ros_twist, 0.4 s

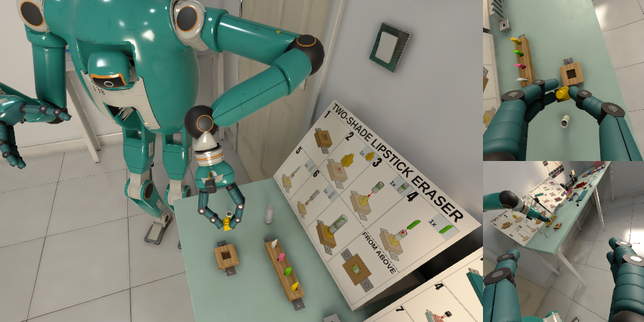R 391 -47 214, 33 89 -32, 80 -44 -41, 126, tips 0 -75 146, 12 74 147, -12 74 147. L 451 419 97, 40 31 -87, 22 -95 -23, 14, tips 0 15 145, 12 -15 145, -12 -17 146. Base. Camera 794 500 615, -73 -11 -68, -18 98 4

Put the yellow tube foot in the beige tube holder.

right_twist: {linear: {x: 0.000, y: 0.000, z: 0.000}, angular: {x: 0.00, y: 0.00, z: 0.00}}
right_gripper: {position: 0.126}
right_thumb: {thumb_x: 0.000, thumb_y: 0.000, thumb_z: 0.000}
right_index: {index_x: 0.000, index_y: 0.000, index_z: 0.000}
right_middle: {middle_x: 0.000, middle_y: 0.000, middle_z: 0.000}
left_twist: {linear: {x: 0.090, y: 0.029, z: -0.089}, angular: {x: 0.02, y: 0.02, z: -0.04}}
left_gripper: {position: 0.011}
left_thumb: {thumb_x: 0.000, thumb_y: 0.000, thumb_z: 0.000}
left_index: {index_x: 0.000, index_y: 0.000, index_z: 0.000}
left_middle: {middle_x: 0.000, middle_y: 0.000, middle_z: 0.000}
cmd_vel: {linear: {x: 0.000, y: 0.000}, angular: {z: 0.000}}
